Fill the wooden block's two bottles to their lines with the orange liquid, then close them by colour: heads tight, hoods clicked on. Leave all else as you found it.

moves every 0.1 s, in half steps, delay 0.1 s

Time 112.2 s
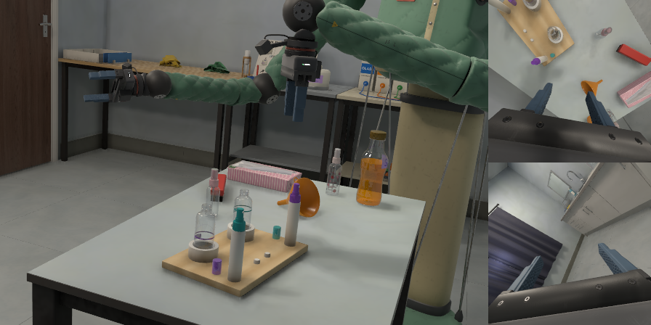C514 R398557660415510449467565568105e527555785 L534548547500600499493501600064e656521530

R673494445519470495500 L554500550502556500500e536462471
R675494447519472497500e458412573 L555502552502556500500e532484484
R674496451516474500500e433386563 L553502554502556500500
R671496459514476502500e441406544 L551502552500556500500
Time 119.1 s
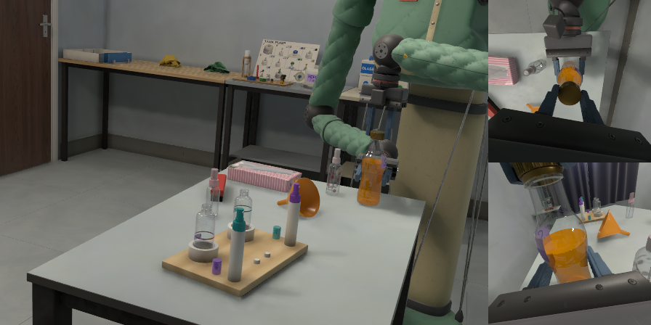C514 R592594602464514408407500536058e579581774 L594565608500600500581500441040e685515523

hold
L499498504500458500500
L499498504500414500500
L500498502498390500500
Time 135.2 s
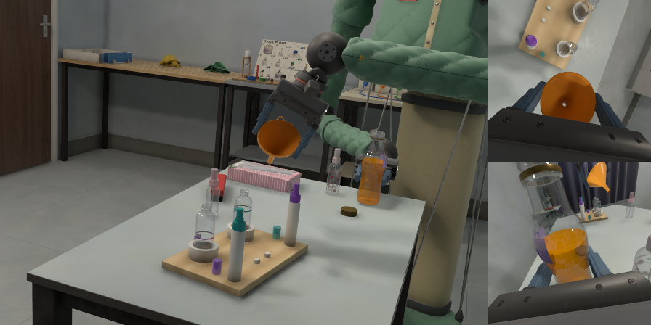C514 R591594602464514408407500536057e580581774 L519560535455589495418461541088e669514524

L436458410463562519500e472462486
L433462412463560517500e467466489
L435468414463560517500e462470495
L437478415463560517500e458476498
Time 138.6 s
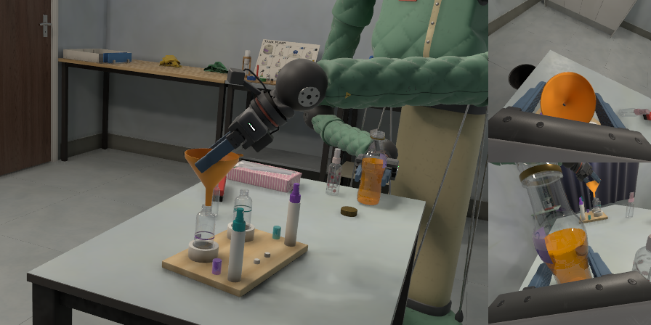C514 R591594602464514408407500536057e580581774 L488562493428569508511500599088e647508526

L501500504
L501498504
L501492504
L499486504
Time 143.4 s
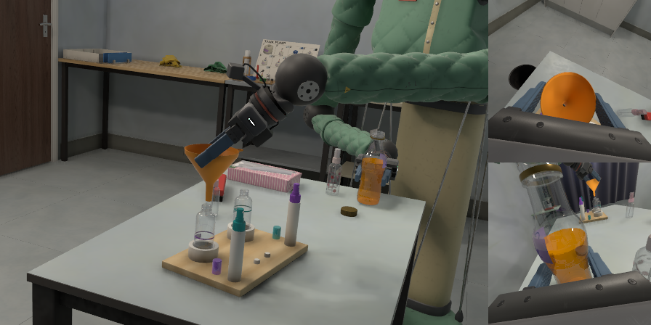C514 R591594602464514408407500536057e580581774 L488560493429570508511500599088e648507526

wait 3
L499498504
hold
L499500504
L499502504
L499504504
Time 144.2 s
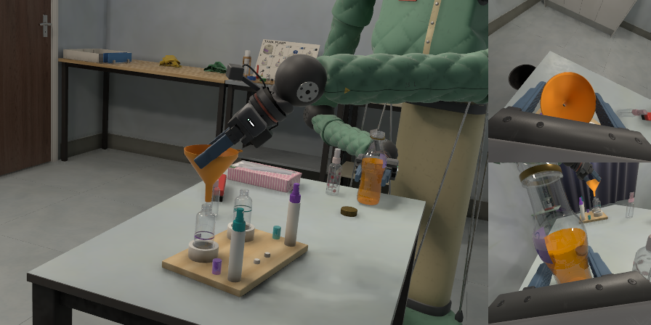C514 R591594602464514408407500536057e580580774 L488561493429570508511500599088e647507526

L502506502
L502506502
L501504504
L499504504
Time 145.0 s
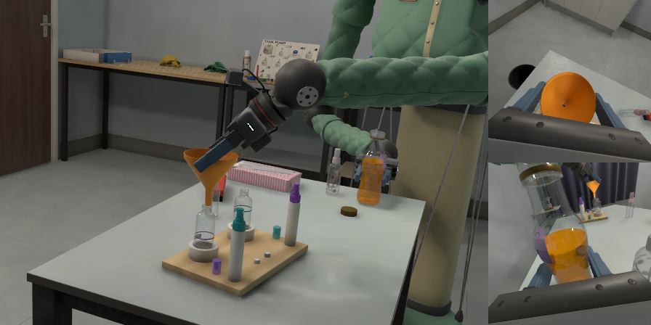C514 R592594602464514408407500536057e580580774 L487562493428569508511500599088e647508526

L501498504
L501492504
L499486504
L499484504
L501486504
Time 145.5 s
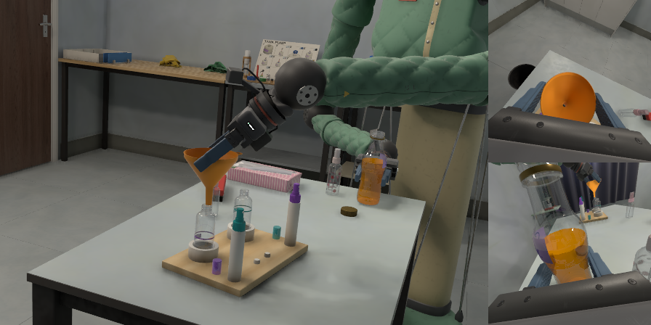C514 R591594602464514408407500536057e580581774 L487561493429570508511500599088e647507526

hold
hold
hold
hold
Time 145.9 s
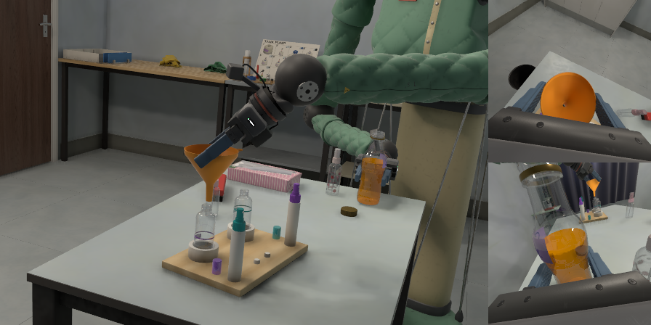C514 R591594602464514408407500536057e580581774 L488560493429570508511500599088e647507526

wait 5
L500496502
hold
L498496502
L500500502e483498504
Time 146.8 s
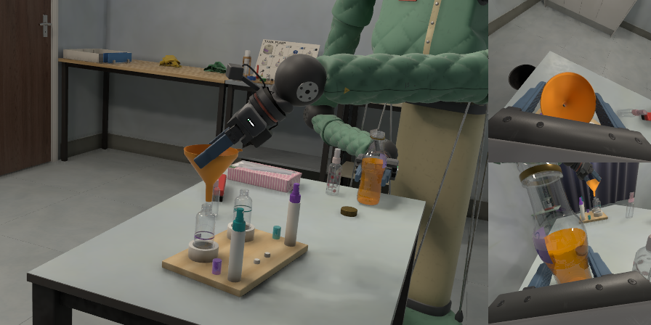C514 R591594602464514408407500536057e580580774 L487560493429570508511500599088e647507526

L500504502
L502506502
L501506504
L501504504
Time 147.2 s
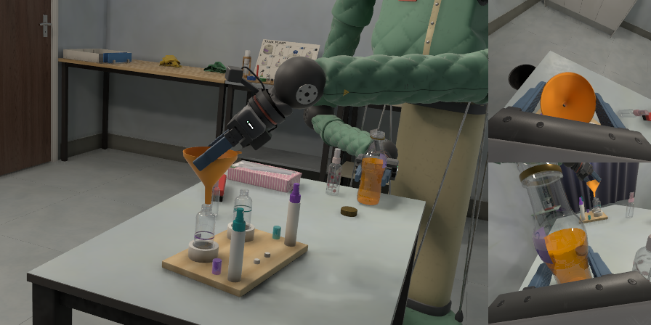C514 R591594602464514408407500536057e580581774 L487562493429570508511500599088e647507526

L499502504
hold
hold
hold
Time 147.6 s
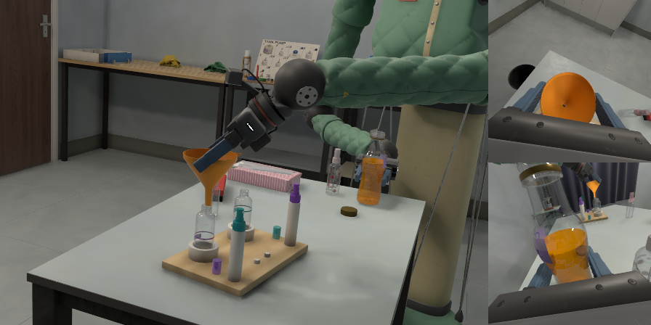C514 R592594602464514408407500536057e580581774 L487562493428569508511500599088e647507526

L500500502
L502496502
L501490504
L499486504
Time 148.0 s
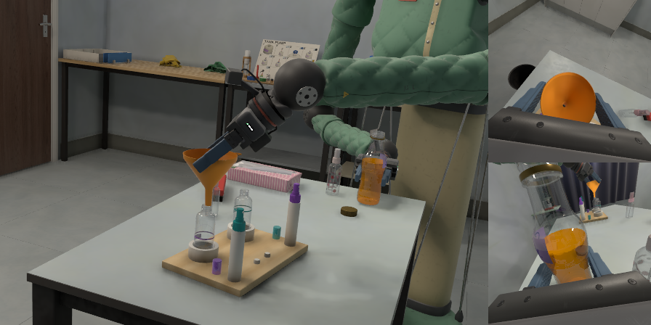C514 R591594602464514408407500536057e580581774 L487562493429570508511500599088e647507526

L499484504
L501486504
L502490502
hold
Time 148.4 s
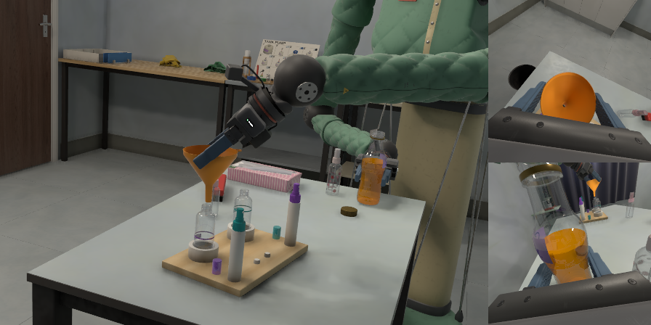C514 R591594602464514408407500536057e580581774 L487560493429570508511500599088e647506526

hold
hold
hold
hold
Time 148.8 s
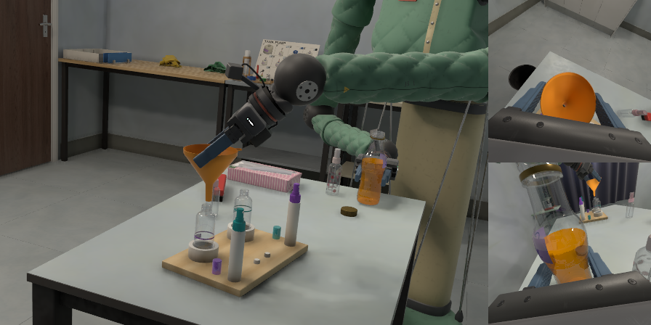C514 R591594602464514408407500536057e580581774 L487560493429570508511500599088e647506526

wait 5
L499498504
hold
L499502504
L501504504
L501506504
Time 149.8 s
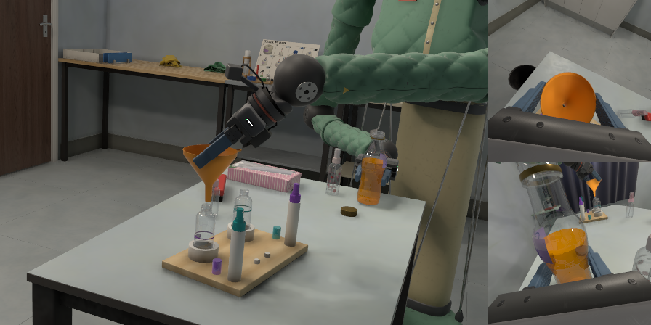C514 R591594602464514408407500536057e580581774 L487561493429570508511500599088e647507526

L499506504
L499504504
L501504504
L502504502
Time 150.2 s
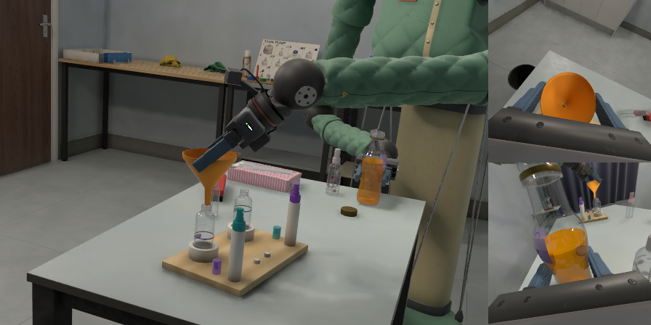C514 R591594602464514408407500536057e580581774 L487562493428569508511500599088e647508526

hold
hold
hold
L500500502
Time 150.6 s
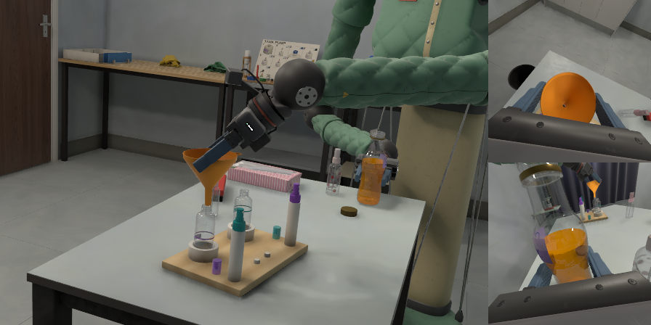C514 R592594602464514408407500536057e580581774 L487562493428569508511500599088e647508526

L499498504
L501492504
L501486504
L502484502
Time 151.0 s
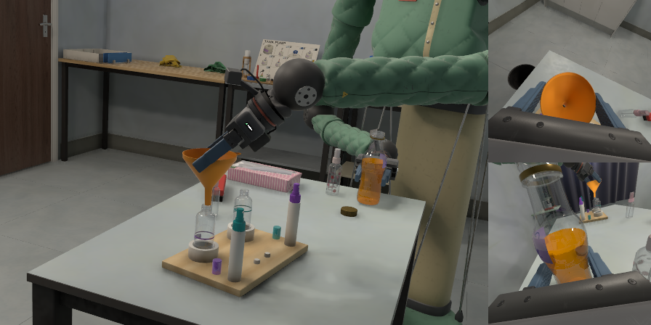C514 R591594602464514408407500536057e580581774 L487562493429570508511500599088e647507526

L502486502
L502490502
hold
hold
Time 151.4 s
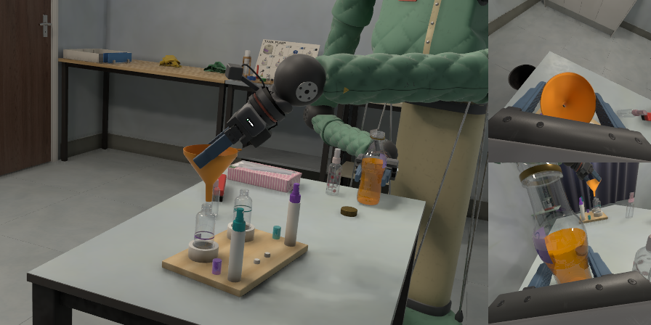C514 R591594602464514408407500536057e580581774 L487560493429570508511500599088e647507526

hold
hold
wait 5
L499496504
L499498504
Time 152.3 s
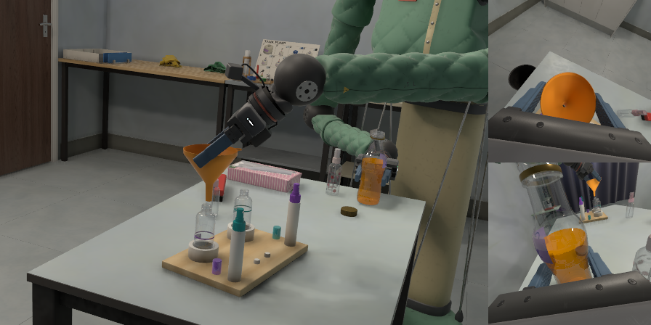C514 R591594602464514408407500536057e580581774 L487560493429570508511500599088e647507526

L498498502
L500502502
L499504504
L501506504
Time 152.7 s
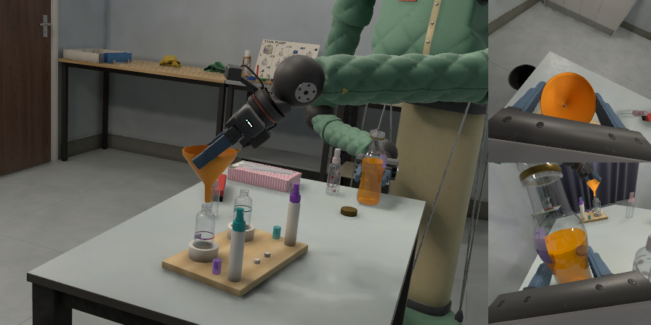C514 R591594602464514408407500536057e580581774 L487561493429570508511500599088e647507526

L499506504
L500504502
L501504504
hold
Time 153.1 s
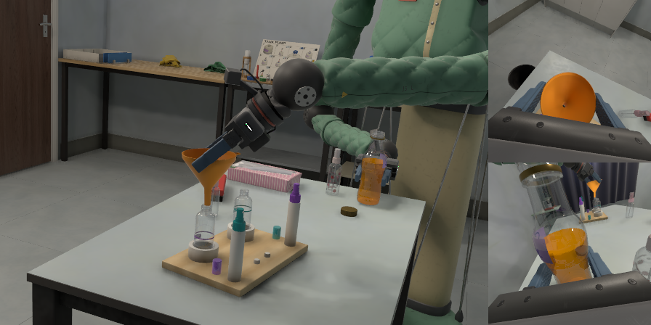C514 R592594602464514408407500536057e580581774 L487562493428569508511500599088e646508527

hold
L500504502
hold
hold
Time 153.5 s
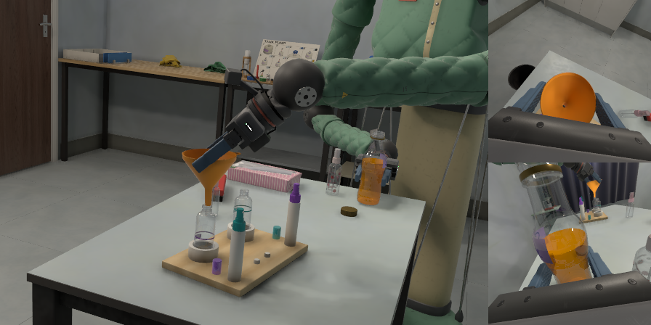C514 R591594602464514408407500536057e580581774 L487562493428569508511500599088e646508527

L501500504
L501496504
L502492502
L502486502
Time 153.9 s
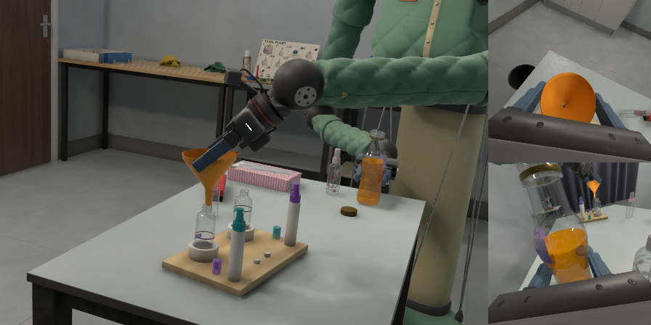C514 R591594602464514408407500536057e580581774 L487562493429570508511500599088e646508527

L501482504
L501484504
Le486496502
hold
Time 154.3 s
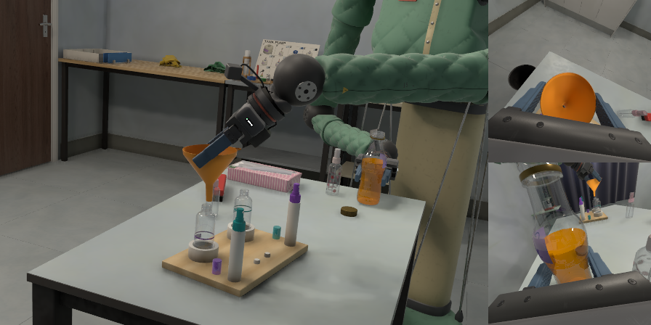C514 R591594602464514408407500536057e580581774 L487560493429570508511500599088e647507526

L500496502
hold
hold
hold
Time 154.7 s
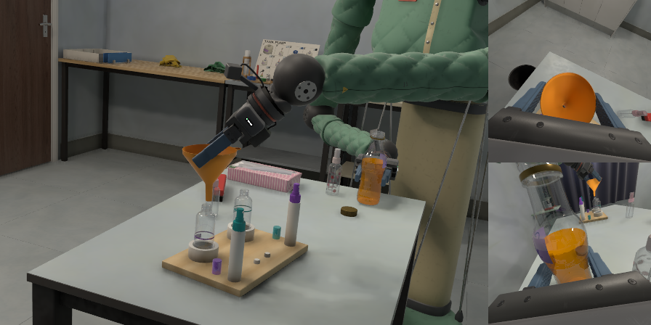C514 R591594602464514408407500536057e580581774 L487560493429570508511500599088e647506526

hold
hold
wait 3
L500498502
L498500502
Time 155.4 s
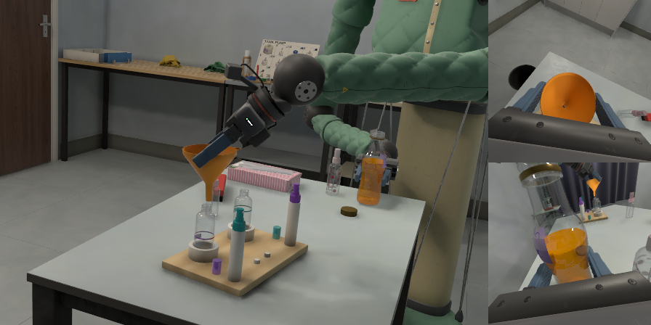C514 R591594602464514408407500536057e580581774 L487560493429570508511500599088e647506526

L497502504
L499504504
L502506502
L502506502
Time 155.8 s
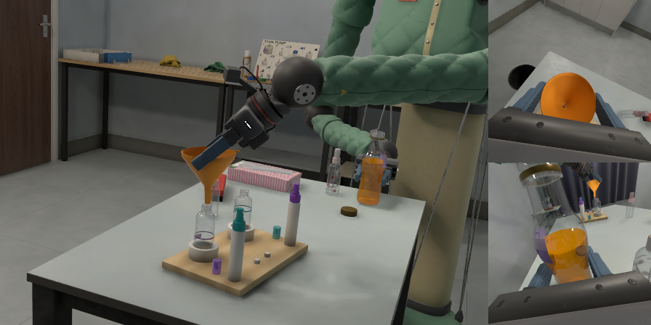C514 R591594602464514408407500536057e580581774 L487562493429570508511500599088e646507526

L499504504
L501504504
hold
hold
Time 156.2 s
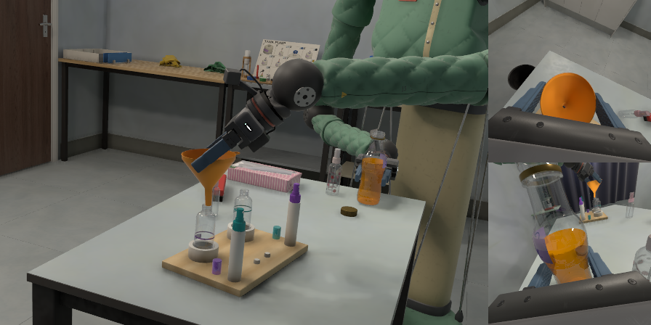C514 R592594602464514408407500536057e580581774 L487562493428569508511500599088e646508526

hold
L500500502
L500496502
L500492502
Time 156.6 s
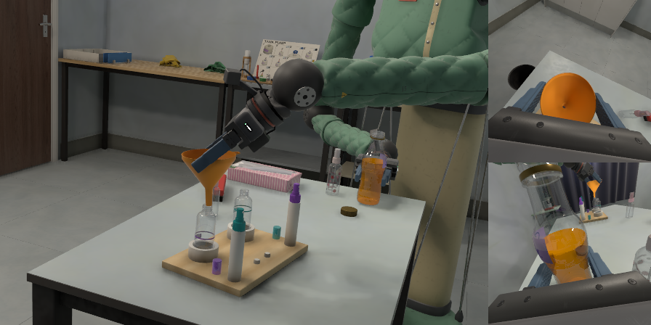C514 R591594602464514408407500536057e580581774 L486562493429570508511500599088e646508527

L501486504
L501482504
L502484502
hold
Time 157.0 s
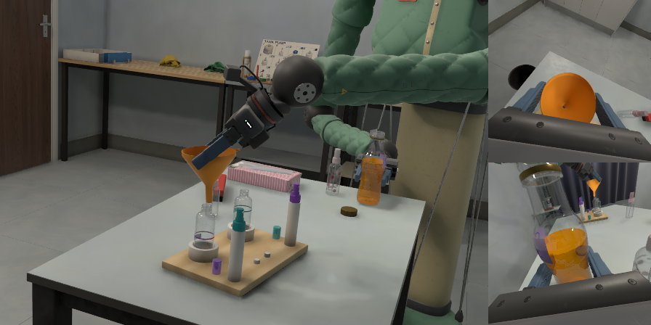C514 R591594602464514408407500536057e580581774 L487560493429570508511500599088e646507526

hold
hold
L501496504500500502500
L501496504501500504500
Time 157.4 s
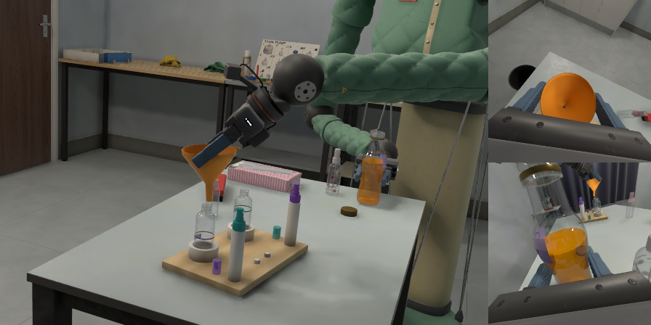C514 R591594602464514408407500536057e580581774 L487560493428569508511500599088e647507526

L504496503501500508500
L504496501501500510500
L504498503501500508500
L502498502501500506500
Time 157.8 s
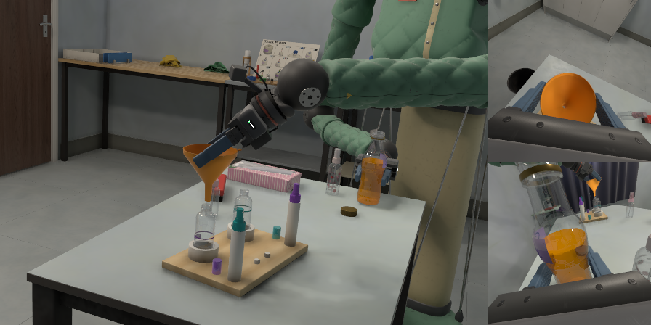C514 R591594602464514408407500536057e580581774 L487560493424565508511500599088e649510526

hold
L500496502500500502500
hold
hold
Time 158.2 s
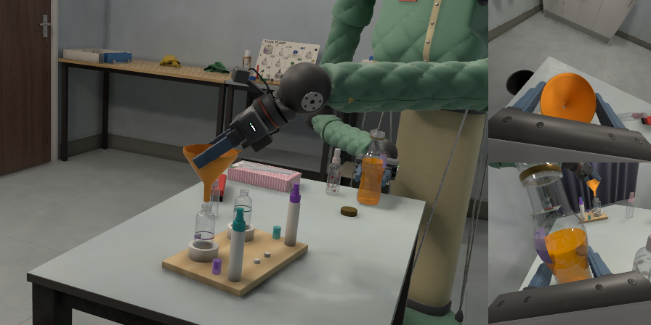C514 R591594602464514408407500536057e580581774 L487560493423564509511500599088e649511527

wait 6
L502496502
hold
hold
L501500504
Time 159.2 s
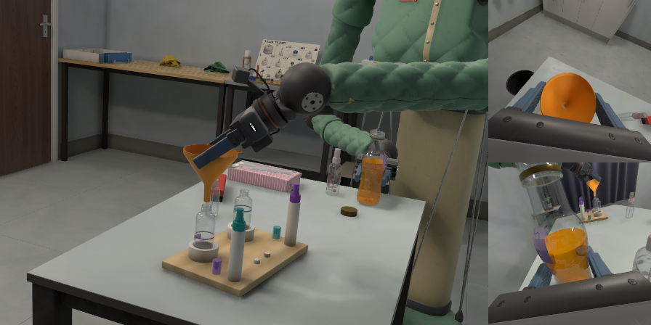C514 R591594602464514408407500536057e580581774 L487560493423564509511500599088e649511527

L502504502
L502506502
L502506502
L501506504
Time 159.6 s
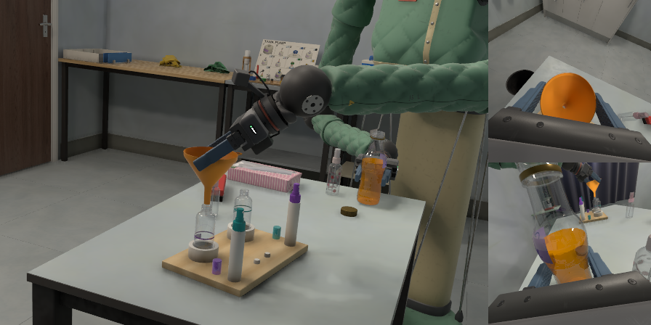C514 R591594602464514408407500536057e580581774 L487562493423564509511500599088e649511527

hold
L499500504
hold
hold
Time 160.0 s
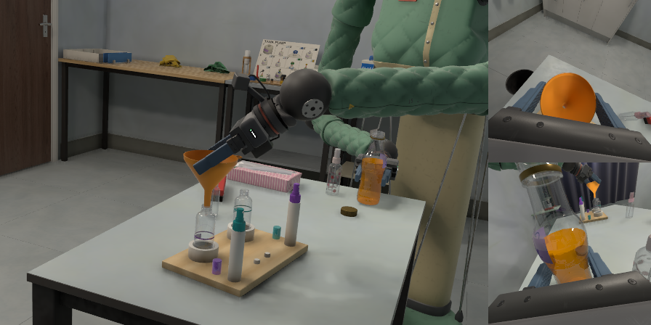C514 R591594602464514408407500536057e580581774 L487563493423564509511500599088e649512528

hold
R500494502 L502500502
R500490502 L502506502
R500480500 L501514504e484508510
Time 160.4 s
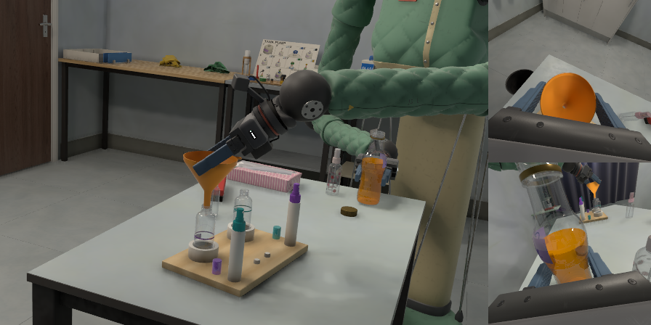C514 R591593602464514408407500536057e579581774 L487564493423564509511500599088e649512528

R499472496500502502500 L499520504e480508511
R492462485 L499520504
R487454474502504502500 L500516502
R481448461501504504500 L500508502
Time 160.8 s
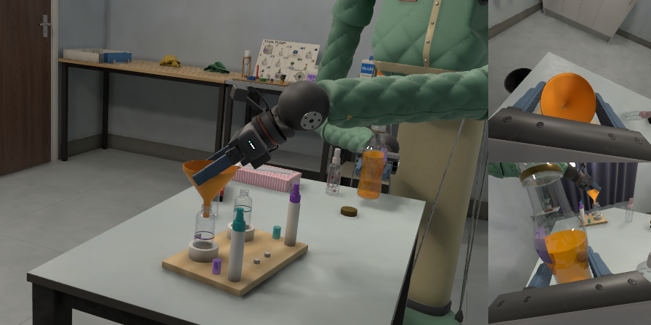C514 R590587598463514408407499538057e579582771 L487568493423564509511500599088e648514529

R474444452503506506500 L500502502500500500522
R464440440503508508500
R459440434505508511500e474520408 L501498504
R453444431504508513500e469518403
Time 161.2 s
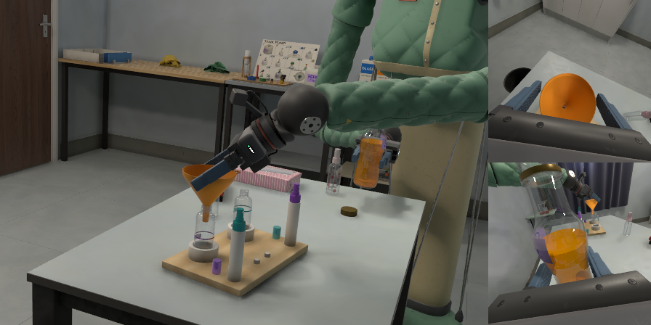C514 R583576586457514411410492542057e577586756 L487569493423564509511500599110e648514529

R447446430506510513500e467512403
R441448431506510513500e467508403
R437452433506510513500e465502404 L502494502
R433456432508510515500 L512494504
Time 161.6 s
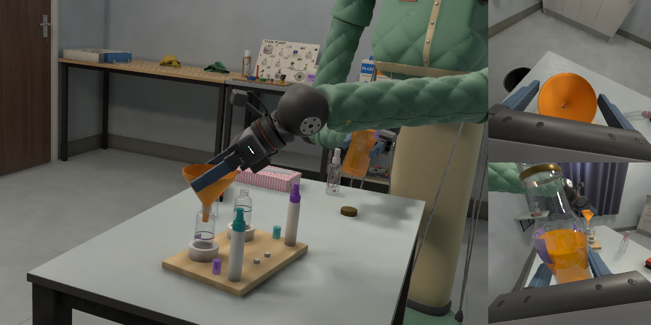C514 R571566571450514415414482548057e570587738 L487570493423564509511500599110e648514529

R432460436508508515500 L522492501498500498500
R428464438508508515500 L542494500499500496500
R426466439508510515500e453488415 L559492496499500496500
R422468439510510516500 L571492496499500494500
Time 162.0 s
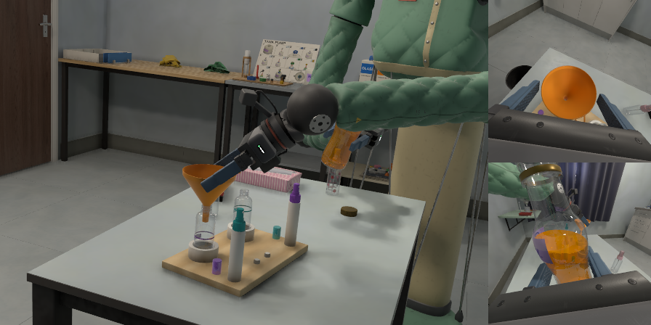C514 R556559557443513419420470552057e563586721 L495569492425565508511500599110e656514526

R421470441512510516500 L574492494499500494500e553492485
R417474442512510516500 L571492496499500494500e548490486
R417478446510508516500 L565494497501502494500e542492490
R414480448512508516500 L551494499501502494500
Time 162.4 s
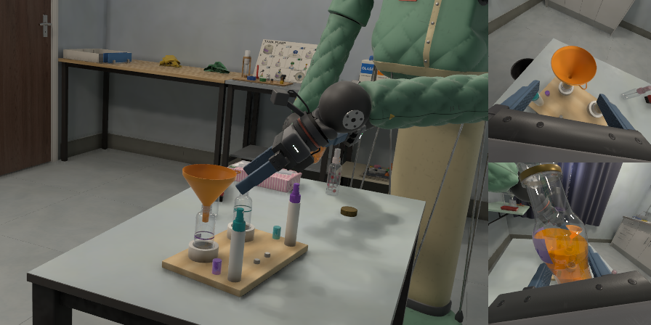C514 R539554544436512424428456554058e553581706 L510568491428569508511500599110e670511522

R414484450512508516500 L530494500
R412484449512510516500e455466431 L514494502
R408488451514510516500e452462435
R407492455514510516500e454462437
